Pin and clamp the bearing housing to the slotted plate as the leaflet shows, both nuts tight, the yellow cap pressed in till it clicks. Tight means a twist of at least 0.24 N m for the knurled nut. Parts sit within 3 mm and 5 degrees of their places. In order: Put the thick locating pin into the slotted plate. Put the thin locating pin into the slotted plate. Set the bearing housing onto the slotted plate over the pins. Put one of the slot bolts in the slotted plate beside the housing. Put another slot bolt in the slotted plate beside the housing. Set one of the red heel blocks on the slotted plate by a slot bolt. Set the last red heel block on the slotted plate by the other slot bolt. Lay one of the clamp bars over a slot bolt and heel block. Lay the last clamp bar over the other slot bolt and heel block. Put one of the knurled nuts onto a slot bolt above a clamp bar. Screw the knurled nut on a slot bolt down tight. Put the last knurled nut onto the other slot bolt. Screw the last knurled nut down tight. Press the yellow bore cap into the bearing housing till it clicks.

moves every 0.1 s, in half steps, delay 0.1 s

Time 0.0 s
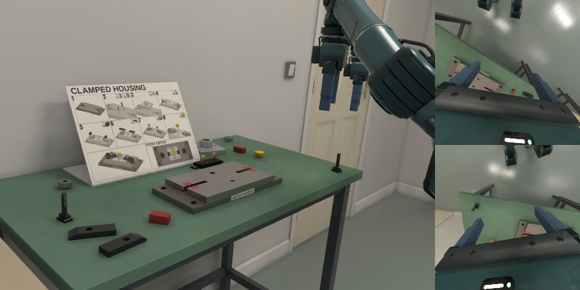C516 R603545537500600499463499407110e656525579 L563535463500600500463500407110e571514396

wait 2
R500502500e502496502 L500502500e497496496
Re503492504 Le495492495
Re503488506 Le493488493
Re503486508 Le493484491
Re505482507 Le492480489
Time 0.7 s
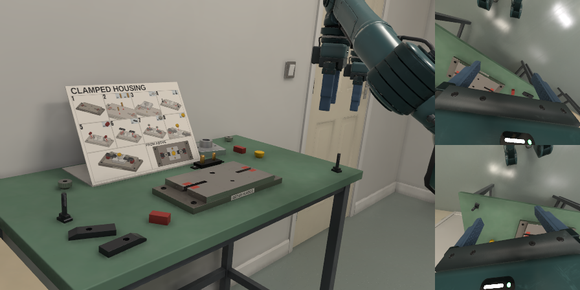C516 R603546537500600499463499407110e657523580 L563535463500600500463500407110e570512395

Re505480509 L500502500e492480489
Re505478509 Le490478489
Re505476509 Le490476489
Re507474509 Le491476491
Re505476507 L500500500e493476491
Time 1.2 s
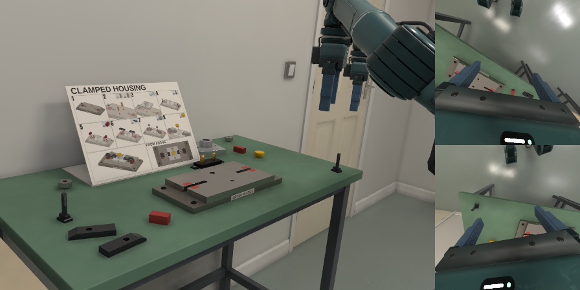C516 R603546537500600499463499407110e658518582 L563535463500600500463500407110e568506392

Re505478507 Le493478493
R500498500e505480505 Le493480493
Re503482506 Le495482495
Re503486504 L500498500e497486496
Re502490502 Le498490498
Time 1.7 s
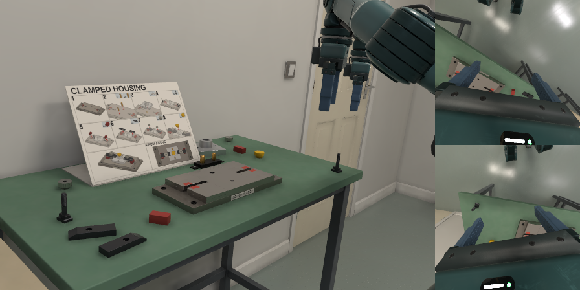C516 R603545537500600499463499407110e659512584 L563535463500600500463500407110e566501390

hold
hold
hold
hold
hold
B505501497
